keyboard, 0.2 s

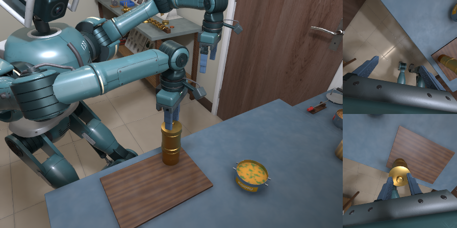R 11 454 540, 1 100 -1, -42 -1 -91, 38. L 144 392 807, 0 100 0, -41 0 -91, 110. Base. Camera 1397, 1 62 78, 100 -2 0

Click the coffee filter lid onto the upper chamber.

R> r30
